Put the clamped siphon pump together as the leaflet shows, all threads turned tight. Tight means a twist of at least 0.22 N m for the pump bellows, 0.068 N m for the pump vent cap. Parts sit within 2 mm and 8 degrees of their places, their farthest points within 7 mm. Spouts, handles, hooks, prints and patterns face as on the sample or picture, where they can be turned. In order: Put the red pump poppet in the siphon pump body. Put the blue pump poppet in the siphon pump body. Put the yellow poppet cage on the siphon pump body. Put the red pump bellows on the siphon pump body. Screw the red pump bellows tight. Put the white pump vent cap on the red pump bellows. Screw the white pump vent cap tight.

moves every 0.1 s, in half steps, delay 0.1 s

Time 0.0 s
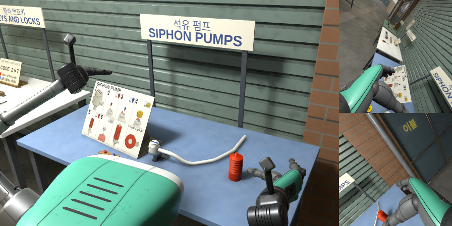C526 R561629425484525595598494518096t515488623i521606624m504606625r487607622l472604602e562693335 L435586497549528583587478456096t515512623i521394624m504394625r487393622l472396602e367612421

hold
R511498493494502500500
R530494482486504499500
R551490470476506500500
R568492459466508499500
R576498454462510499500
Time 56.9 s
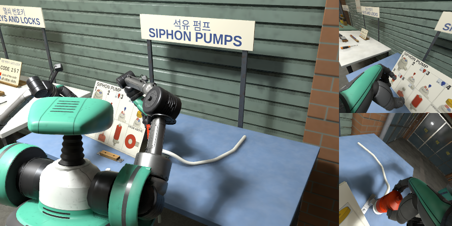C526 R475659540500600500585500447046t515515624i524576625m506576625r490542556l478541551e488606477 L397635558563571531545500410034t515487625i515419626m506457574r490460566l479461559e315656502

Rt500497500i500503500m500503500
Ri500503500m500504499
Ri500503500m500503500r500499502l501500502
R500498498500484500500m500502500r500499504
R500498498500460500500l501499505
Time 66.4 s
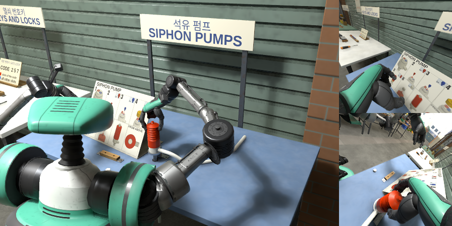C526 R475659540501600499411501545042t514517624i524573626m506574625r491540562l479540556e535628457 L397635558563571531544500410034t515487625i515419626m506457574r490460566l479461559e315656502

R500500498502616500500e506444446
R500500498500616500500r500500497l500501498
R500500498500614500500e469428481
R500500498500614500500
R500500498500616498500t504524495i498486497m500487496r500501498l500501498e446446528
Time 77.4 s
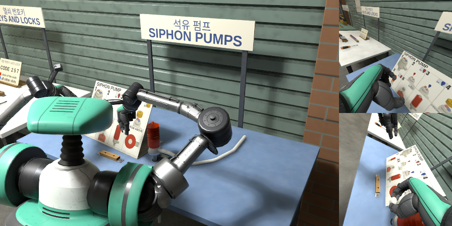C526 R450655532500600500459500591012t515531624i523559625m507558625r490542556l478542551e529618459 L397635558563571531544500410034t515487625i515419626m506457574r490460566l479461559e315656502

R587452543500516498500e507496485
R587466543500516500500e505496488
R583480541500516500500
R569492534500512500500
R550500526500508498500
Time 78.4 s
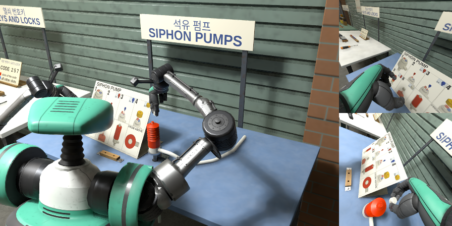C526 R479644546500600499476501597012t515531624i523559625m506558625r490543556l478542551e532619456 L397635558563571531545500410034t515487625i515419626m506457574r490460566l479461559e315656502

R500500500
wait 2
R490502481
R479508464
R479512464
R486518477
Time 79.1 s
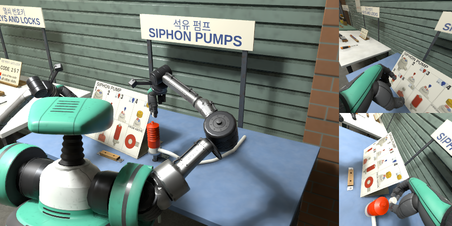C526 R477645543500600500476500597012t515531624i523559625m506558625r490543556l478542551e533619454 L397635558563571531545500410034t515487625i515419626m506457574r490460566l479461559e315656502

R495518490
R498516498
R500512500
R500510500
R500510498
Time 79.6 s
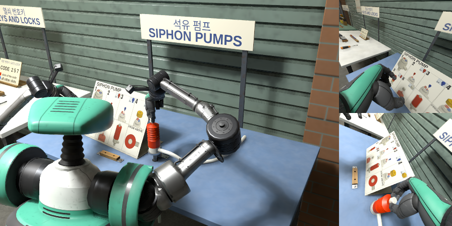C526 R475649540500600500476501597012t515531624i523559625m506558625r490543556l478542551e534620453 L397635558563571531545500410034t515487625i515419626m506457574r490460566l479461559e315656502

R500510498
hold
Rt500513496m500491495
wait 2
R500500498500522500500e495482494
R500500496500548500500
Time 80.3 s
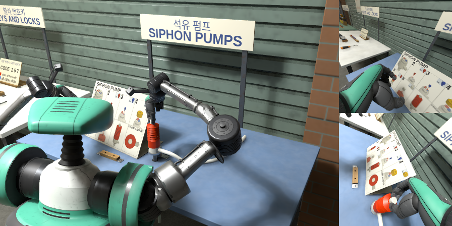C526 R475651540500600500476500597012t515531624i523559625m506558625r490543556l478542551e534621453 L397635558563571531545500410034t515487625i515419626m506457574r490460566l479461559e315656502

R500500496500576500500
R498500498500592500500e454450520
R498500498500600498500
R498500498500602498500
R498500498500604498500e422456544
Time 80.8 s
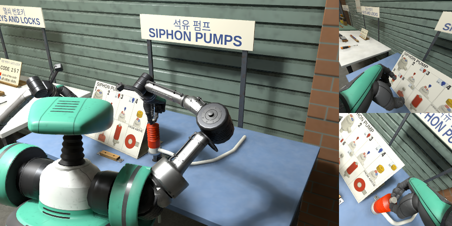C526 R475651540499600500538501593012t515532624i523559625m507559625r490543556l478542551e526611456 L397635558563571531545500410034t515487625i515419626m506457574r490460566l479461559e315656502

R498500498500604498500
R498500498498602498500
R498500498498602500500e417490551
R498500498500602500500
R498500498500600498500t500509497i499495498m499493497e422504544
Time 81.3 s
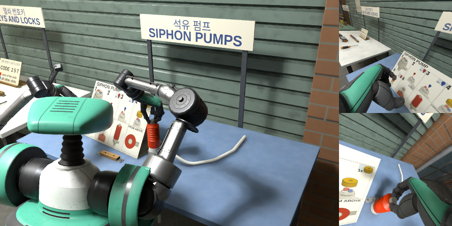C526 R475651540499600500596501529012t515532624i523559625m507558625r490543556l478542551e507604468 L397635558563571531545500410034t515487625i515419626m506457574r490460566l479461559e315656502

R498500498498582498500t500503499i500498499m500498499e425498528
R498500500498560500500t500499500i500501500m500501500e435488513
R498498498500532500500t500499500i500502500m500502500
R498498498t500498500i500502500m500502500
Rt500497500i500502500m500501500
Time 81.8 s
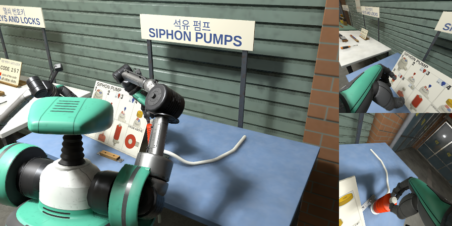C526 R475651540500600500595500467015t515530624i524561625m507561625r490543556l478542551e491603474 L397635558563571531545500410034t515487625i515419626m506457574r490460566l479461559e315656502

Rt500495500i500506500m500506500r500499501l500499501
Rt500497500i500506500m500506500r500499502l500500503
Rr500498506l500499503
R500500500500482500500r500499504l501498506
R500500500500458500500m500501500e520482478
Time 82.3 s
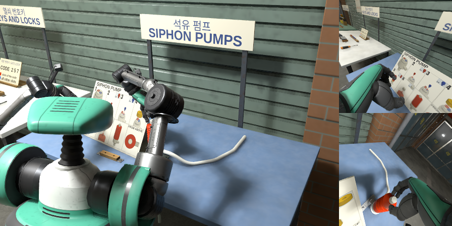C526 R475651540500600500595500468026t515526624i524568625m507567625r490541559l478541554e492603474 L397635558563571531545500410034t515487625i515419626m506457574r490460566l479461559e315656502

R500498500500428500500r500498503l500500503
R500498498500404500500r500498503l500500502
R500498498500390502500r500499503e583488443
R502500498500386502500r500500502e599510446
R502498498502388502500l501500501
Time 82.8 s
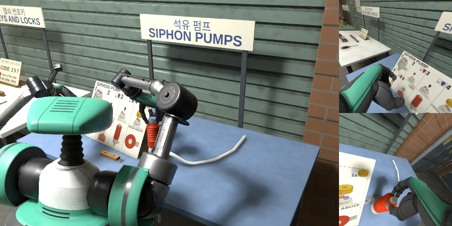C526 R475651540500600499592500540027t515526624i524568625m507568625r490539564l478539559e508599462 L397635558563571531544500410034t515487625i515419626m506457574r490460566l479461559e315656502

R502500498502388500500r500501501
R502498498500388500500r500501501
R500500498500388500500r500501501
R502500500500388502500e569564472
R502502500500388502500
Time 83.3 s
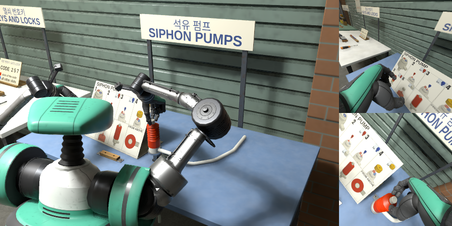C526 R475651539501600500517500598027t515526624i524568625m507568625r490540565l479539559e530613452 L397635558563571531544500410034t515487625i515419626m506457574r490460566l479461559e315656502

R502500500500388502500
R502500500500388502500e523558516
R502500502498386502500
R500500502498386502500
R500504502498386502500e472538566
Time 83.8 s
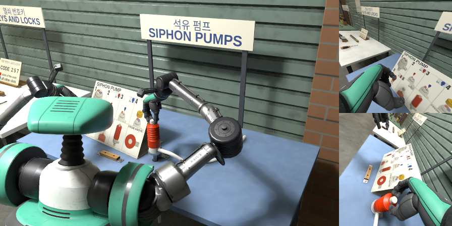C526 R475650539501600500435501576027t515526624i524568625m507568625r490540566l479539559e535624454 L397635558563571531544500410034t515487625i515419626m506457574r490460566l479461559e315656502

R500502502500386502500i500499500m500499500
R500500500500386502500t500504500i500495500m500495500e437512579
R498500500500388500500
R496498498500406500500i500495500m500495500
R496500498500430500500t500503500i500495500m500495500
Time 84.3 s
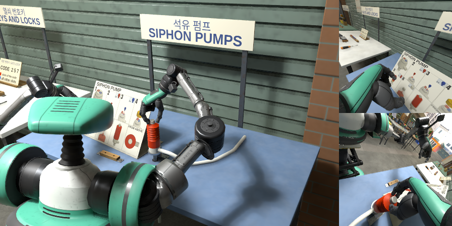C526 R476651540500600501401500489021t515529624i524565625m507564625r490540566l479539559e523630472 L397635558563571531545500411034t515487625i515419626m506457574r490460566l479461559e315656502

R500500500500460498500t500503500i500495500m500495500
R502500500498484498500t500498500i500495500m500495500
Ri500495500m500499500
Rt500504499i499498499m500498499
Rt501510498i499496498m499496498r500500498l500500498
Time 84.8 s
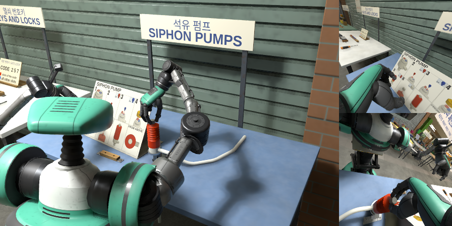C526 R475651540500600500410500456016t515528624i524559626m507559626r490540566l479539559e514631479 L397635558563571531545500410034t515487625i515419626m506457574r490460566l479461559e315656502

Rt501514497i499495498m499494497r500500497
R500500500500518500500t501512497i499494498l501500497
R498498502500542500500m500493497r500500497e539496469
R500498500500574500500r500500497l501501498
R502498500502596498500t500511497l500500498
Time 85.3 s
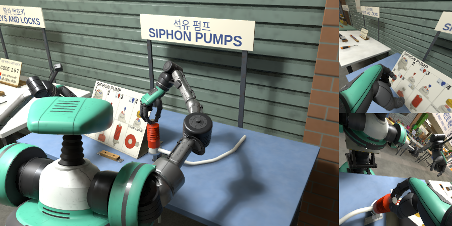C526 R475651540500600500405500469012t515531624i524558625m506559625r490540563l479539557e518630477 L397635558563571531545500410034t515487625i515419626m506457574r490460566l479461559e315656502

R502498500502610500500t500512497i499494498r500500497l500500498e577490418
R502498498502614500500t500513496i499493497m499493497l500500498
R502498498502614500500r500501497l500501498e547468420
R500500498500614500500l500501498
R500498498500614500500i498494498m500492496l500501498
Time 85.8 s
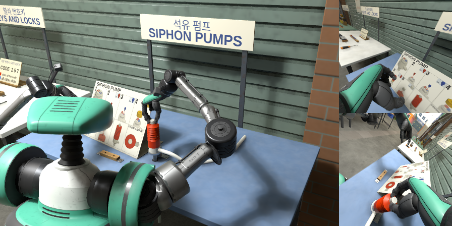C526 R475651540501600500417501556011t515532624i524558625m506559625r490540559l479540553e534627458 L397635558563571531544500410034t515487625i515419626m506457574r490460566l479461559e315656502

R500498498502614500500e493446463
R500498498502614500500r499501499
R500500498500614498500e458432499
R500498498500614498500
R500498498500614498500t502511497r500501499l500501499e433446539
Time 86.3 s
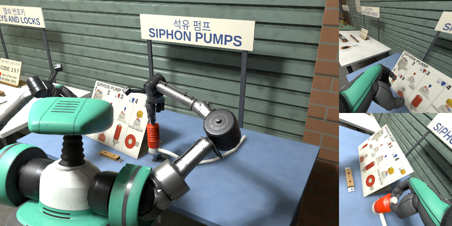C526 R475651540499600499500501600012t514532624i524558625m506560625r490541557l478541552e531614451 L397635558563571531545500410034t515487625i515419626m506457574r490460566l479461559e315656502

R500500498500614498500
R500500498498614498500
R498500498498614496500
R498500498498616498500e399476556
R498500498498616498500
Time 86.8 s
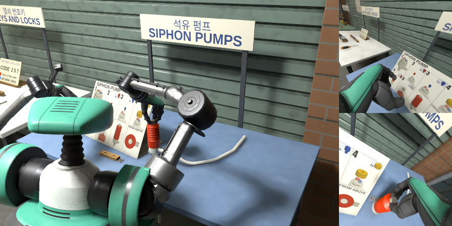C526 R475651540499600500588501547012t515532624i524558625m507560625r490542556l478542551e508602465 L397635558563571531545500410034t515487625i515419626m506457574r490460566l479461559e315656502

R498498498498612498500t501510497i499494498m499493497r500501500
R498498498498594498500t500504499i500498499m500497499e428514546
R496498498498568500500t500499500i500501500m500501500r500499500e438502527
R496498498498538500500r500499500
Rt500498500i500502500m500502500e478496502
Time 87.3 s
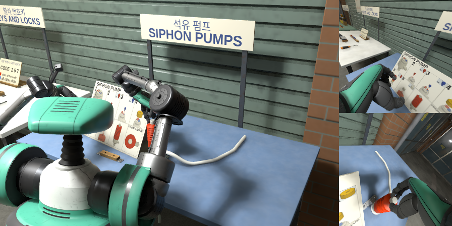C526 R475651540499600500595501470014t515531624i524560625m507561625r490542556l478542551e492603474 L397635558563571531545500410034t515487625i515419626m506457574r490460566l479461559e315656502

R498500498500504500500t500497500i500502500m500502500
Rt500495500i499504500m500505500
Ri499507500m500506500r500498503l500499501
Ri499507500m500504500r500499506l501498505
R502500500500486500500i500504500r500499505l500498504
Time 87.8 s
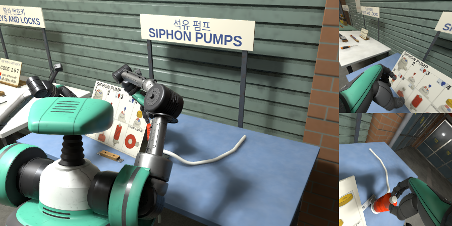C526 R475651540500600500594500467025t515526624i523566625m507567625r490541557l478542551e491603474 L397635558563571531545500410034t515487625i515419626m506457574r490460566l479461559e315656502

R500500500500464500500i500501500r500500503l501498506
R500498498500436500500r500500502
R500498498500408500500i500499500r500500502l501499504e560476453
R502498498500390500500r500500502
R502498498500384500500r500500502
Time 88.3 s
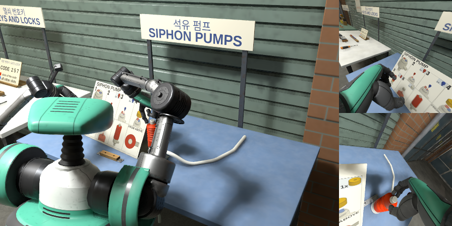C526 R475651540500600500600501507027t515526624i523568625m507568625r490540563l479539558e498600468 L397635558563571531544500410034t515487625i515419626m506457574r490460566l479461559e315656502

R500500498500384500500r500500502e608530451
R502500498502384502500r500500502
R502500500500384502500
R502498498500384500500e586558455
R502498500500382500500
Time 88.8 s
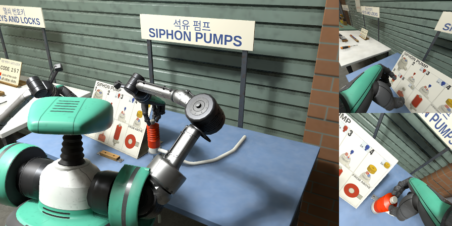C526 R475651540500600499547501588027t515526624i523568625m507568625r490540566l479539559e523607456 L397635558563571531544500410034t515487625i515419626m506457574r490460566l479461559e315656502

R502498500500382502500e556564479
R504500502500384502500
R502500502500384504500
R502500502500384502500e505554537
R500500502498382502500
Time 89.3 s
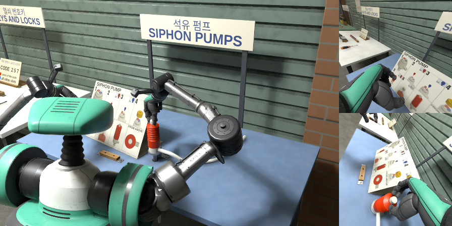C526 R475651540501600500450501586027t515526624i523568625m507568625r490540566l479539559e535622453 L397635558563571531545500410034t515487625i515419626m506457574r490460566l479461559e315656502

R498500502498382502500
R498500502498382502500e447524580
R498500502500382502500t500504500i500495500m500495500
R498500500500382500500
R498502500500396500500i500495500m500495500e410500575
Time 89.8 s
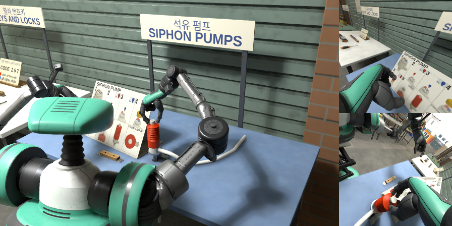C526 R476650540500600500400500503026t515526624i523567625m507567625r490540566l479539559e526630470 L397635558563571531545500410034t515487625i515419626m506457574r490460566l479461559e315656502

R498500500498420500500t500503501i500495500m500494500
R498498498498452498500t500503501i500495500m500495500
Rt500503500i500495500m500494500
R500500498500508498500t500500499i500499500m500494500
R502500500500534500500t500504499i500498499m500499499
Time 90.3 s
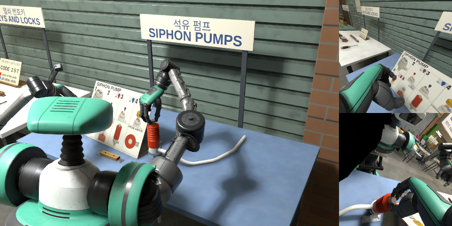C526 R475651540500600500416500446015t515530625i524560626m507559626r490540566l479539559e511630481 L397635558563571531545500410034t515487625i515419626m506457574r490460566l479461559e315656502

R502500500500562500500t501510498i500496499m499497498r500500499e562500457
R504500498500592500500t501516496i499494498m499495497r500500497l500500498
R502500496500612500500t502517495i499492497m499493496l501500497
R502500496500618500500r500500497e581488414
R500498496500618500500i498491497m500492497r500500497l501501497
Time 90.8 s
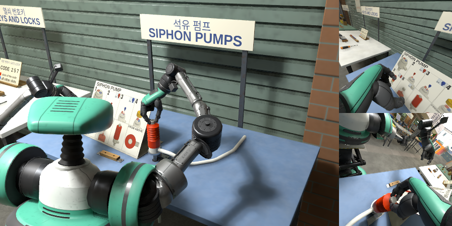C526 R475651540501600500400501502011t514532624i524559626m506558625r490540563l479539558e526630470 L397635558563571531544500410034t515487625i515419626m506457574r490460566l479461559e315656502

R500498496500618500500m500493497r500500497e545466419
R498498496502620500500t504514496r500500497l500500498
R498500496502620500500r500500497l500500498
R496500496502618500500e489440465
R496500496502618500500
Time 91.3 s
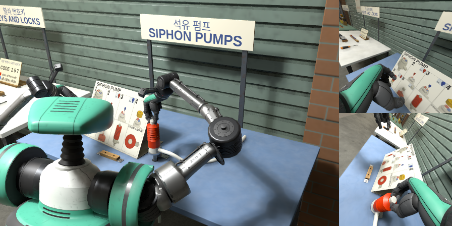C526 R476651540501600499450501586011t514533624i524560626m506557625r491540559l479539554e535622453 L397635558563571531544500410034t515487625i515419626m506457574r490460566l479461559e315656502

R494500498502618500500r499501498l500501498
R494500498500618500500e436434525
R496500498500618500500e426450546
R494500500500620498500
R494500500500620498500t504514496i498490497r500502499l500501499
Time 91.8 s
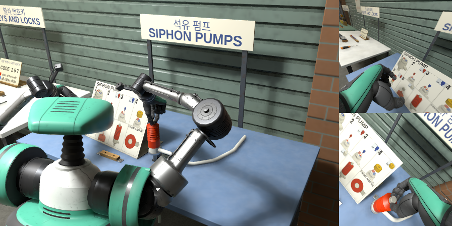C526 R476651539499600499555501583010t514533624i524560626m506557625r490541557l479540552e520606458 L397635558563571531545500410034t515487625i515419626m506457574r490460566l479461559e315656502

R494500501500618498500e397470558
R496500502500618498500
R496500502500620498500e403498556
R496500502500606498500t502507498i499495498m500497499
R498500504500580498500t499500500i500499500m499500500e433506533
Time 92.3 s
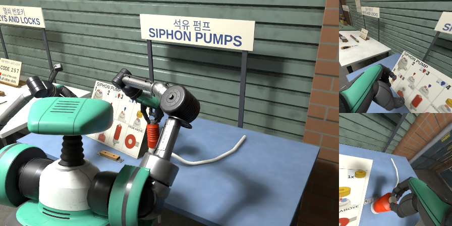C526 R475651539499600500600501506010t514533624i524560626m506557625r490543556l478541551e501603470 L397635558563571531545500410034t515487625i515419626m506457574r490460566l479461559e315656502

R498500502500548500500t500499500i500501500m500501500e453500516
R498498502500522500500t500498500i500501500m500502500
Rt501498500i500502500
Rt501497500i499502500m500502500
R500500500t501494500i499507499m500508499r500499504l500499503
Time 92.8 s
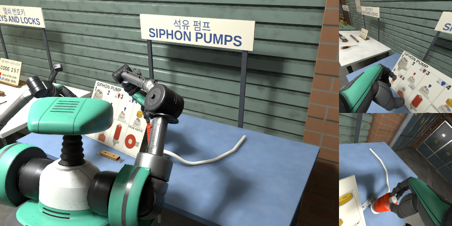C526 R475651540500600500594500467015t514531624i524563626m505560625r490543556l478541551e491603474 L397635558563571531545500410034t515487625i515419626m506457574r490460566l479461559e315656502

Rt501495500m501509499
R500500500500494500500i500504499m501509499r500497504l501498506
R502500500500474500500m501503501r500499505l500500504
R502498498500446500500m500499501r500499505l500500503e531478470
R502498498500416500500i500499500l500500502
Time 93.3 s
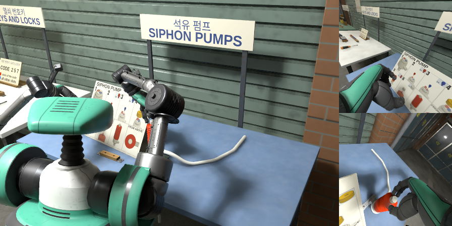C526 R475652540500600500597500474029t515526624i523569625m506570625r490540561l478540556e492603473 L397635558563571531545500410034t515487625i515419626m506457574r490460566l479461559e315656502

R500498496502394500500r500500502
R500500498500384502500r500500502l501500501
R500498498500382502500l501500501
R502498500500384500500
R502498498502384500500
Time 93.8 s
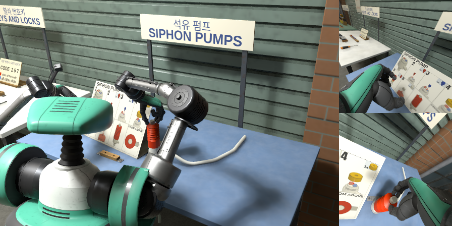C526 R475651540500600499575501566027t515525624i523568625m506568625r490540566l479540558e516603458 L397635558563571531544500410034t515487625i515419626m506457574r490460566l479461559e315656502

R502500498502384502500l500499501
R502500498500384502500
R502500500500384502500e560566477
R502500502500384502500
R502500502500384502500
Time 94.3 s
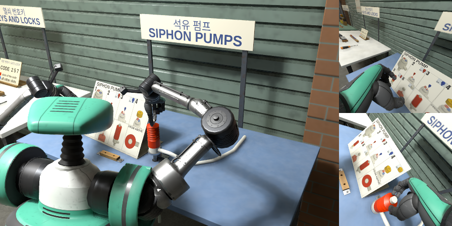C526 R475651539501600500494500600027t515525624i523568625m506568625r490540566l479539560e532615451 L397635558563571531544500410034t515487625i515419626m506457574r490460566l479461559e315656502

R502500502500384502500e509556533
R502500502498382502500
R500500502498382502500
R498502502498382502500e454528576
R498502502500382502500t500504500i500497500m500496500
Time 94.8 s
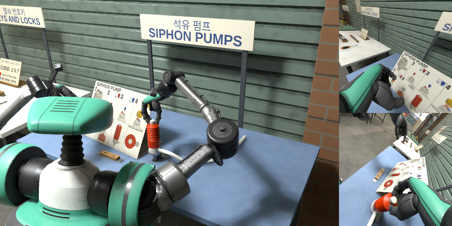C526 R476651540501600500408501538027t515525624i523568625m506568625r490540566l479539560e531629464 L397635558563571531545500410034t515487625i515419626m506457574r490460566l479461559e315656502

R498500502500382500500t500505500i500496500m500495500
R498500500500390500500t500505500m500495500e409500577
R496500498498412500500t500505500i500496500m500495500
R498500498498442498500t500504500i500496500m500495500
R500500498500472498500t500499500i500496500m500495500
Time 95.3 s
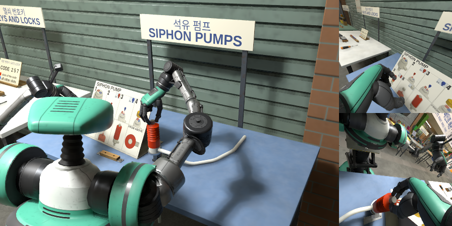C526 R475651540499600501410500457018t515530624i523563625m506562625r490540566l479539560e515630479 L397635558563571531545500410034t515487625i515419626m506457574r490460566l479461559e315656502

R500500500500498498500i500496500m500495500
R500500498498526498500i500498500m500500499
R502500500498554498500t501509498m500497498r500500499e551502464
R504500498500584498500t501518495i499496498m500495497r500500497l501501498
R502498498500606500500t503523493i499493497m499491496e589492423
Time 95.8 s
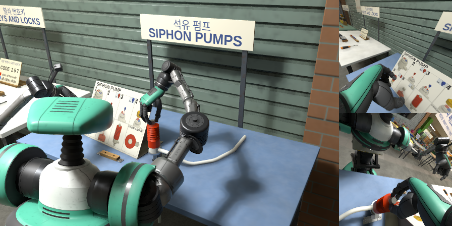C526 R475651540500600500408500462015t515529624i524560625m506559625r490540566l479539560e516631478 L397635558563571531545500410034t515487625i515419626m506457574r490460566l479461559e315656502

R500498496502616500500i498491496r500500497l501500497
R500498496502618500500t503519494m499490496r500500497l500500497
R498498498502618500500r500500497e551474418
R498498498500618502500r500500497l500500498
R498498498502618500500i499491497r500500497l501501498
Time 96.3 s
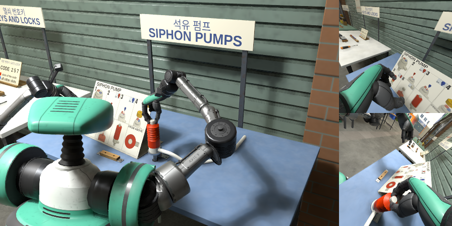C526 R476652540501600500422501562010t515533624i523560625m505557625r490540561l479539555e535625456 L397635558563571531544500410034t515487625i515419626m506457574r490460566l479461559e315656502

R498498498502618500500e493440459
R496498498502618500500r500501497l500501498
R496498498500618500500
R496498500500618498500e438430521
R496498500500618498500i498490497r499501499l500501498
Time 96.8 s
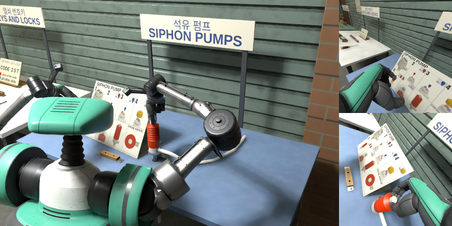C526 R476652540499600499501501600010t514534624i524560625m505558625r490540558l479541553e531614451 L397635558563571531545500410034t515487625i515419626m506457574r490460566l479461559e315656502

R498498500500618498500e421458554
R498498500500620498500
R498500502500620498500r500502499e403474562
R498498500500612498500
R498498500500588498500t507518494i498492497e422488540
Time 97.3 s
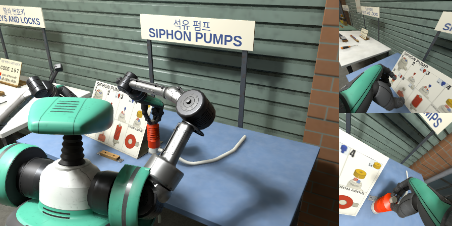C526 R475652540499600500586501552010t512534624i524559625m505558625r490542557l478542551e512603463 L397635558563571531545500411034t515487625i515419626m506457574r490460566l479461559e315656502

R498498498498560498500
R498498498498530498500t511518494
hold
R498498498500502500500
Rt511518493i498491496m500490495
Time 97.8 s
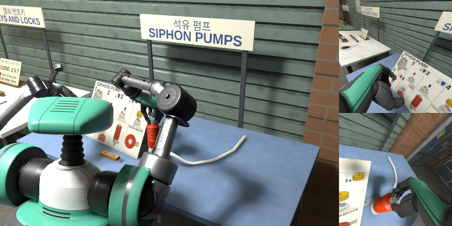C526 R475652540500600500600500509009t510534624i524559625m505558625r490543556l478542551e501602469 L397635558563571531545500410034t515487625i515419626m506457574r490460566l479461559e315656502

Rt510516494i498491496m500492496
Rt504507498i499495498m500497498
Rt499499500i500499500m500501500
R500498502502498500500t499498500i500501500m500502500
Rt500498500i500501500m500502500
R498498500500500500500t501498500i499502500m500502500
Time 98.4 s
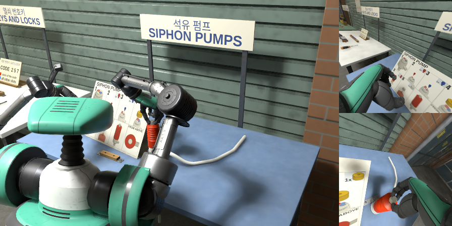C526 R475652540500600500600500509012t510533624i524561625m505559625r490543556l478542551e501602469 L397635558563571531545500410034t515487625i515419626m506457574r490460566l479461559e315656502

Rt501496500i500504500m500504500
Rt502491500i500510500m500512500r500498504l500499504
Rt503492501i500510500m501513500r500499504l500499503
R502482500i499505500m501509500r500498507l501498506
R502460498i499500500m501501500l500500503
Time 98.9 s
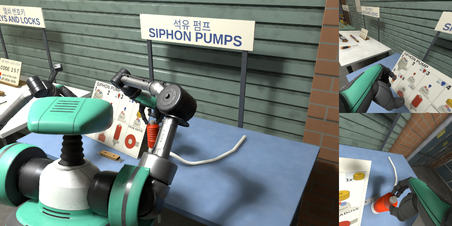C526 R475651540500600500600500509032t513524624i524572625m506571625r490541559l478541554e501602469 L397635558563571531545500410034t515487625i515419626m506457574r490460566l479461559e315656502

R509448483504494502500t501494500i500503500m500503500r500500504l500500503
R523452460507486507500t501493500i500505500m500505500r500500502l500500502
R541466439511476509500t501494500m500505500r500500502
R550478426513470511500e600496406
R553490422515468511500r500500502l500500501e605514398
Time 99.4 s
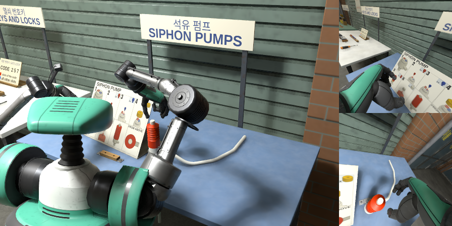C526 R482641530494600507597504524044t515517625i524576625m506577625r490541565l478540558e514599455 L397635558563571531544500410034t515487625i515419626m506457574r490460566l479461559e315656502

R551492420515466513500e608544405
R548494426513468511500e601564414
R546494432511472511500l501500501e584572427
R537494447507478507500e561562441
R525496460506484504500l501499501
